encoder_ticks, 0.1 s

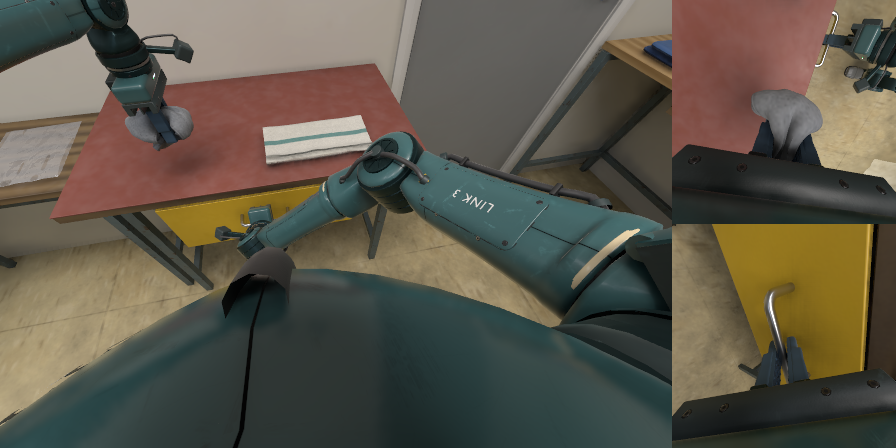R joints 70 -13 -131 62 -153 61 30, 534 77 90, 76 -1 -65, 65 0 76, 10. L joints 96 25 -100 55 98 -87 -60, 609 213 334, 0 0 -100, -100 -1 0, 21. Torso joints 363. Base. Camera 100 -15 673, 55 -12 -83, -21 -98 0
2848,1904,561,2759,311,2746,2388,10,3136,2335,911,2679,3167,1062,1364,21,363,0,0,2048

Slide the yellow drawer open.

2859,1921,578,2847,330,2791,2406,0,3137,2337,911,2683,3167,1063,1366,12,363,0,0,2048
